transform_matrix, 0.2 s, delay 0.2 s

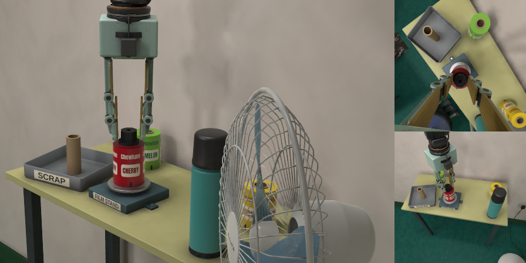R 780 493 166, 0 0 -100, 74 -67 0, 46. Camera -95 -478 590, 71 63 -31, 67 -74 3
matrix: 0.675 0.738 0.001 0.780 0.738 -0.675 0.002 0.493 0.002 -0.001 -1.000 0.166; gripper: 0.046

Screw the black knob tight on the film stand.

matrix: 0.575 0.818 0.000 0.780 0.818 -0.575 0.002 0.493 0.002 -0.001 -1.000 0.166
